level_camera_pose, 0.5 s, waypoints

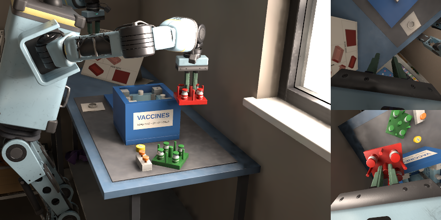R 108 472 1457, 0 100 0, -98 0 -19, 15. L -343 396 2035, 0 100 0, -62 0 -79, 34. Base. Camera 715, 1 36 93, 100 -3 0
R527618614500600500402500481015 L414599759500600500438500421034 B500500500

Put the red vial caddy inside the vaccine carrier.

R485619644500600499405499468000
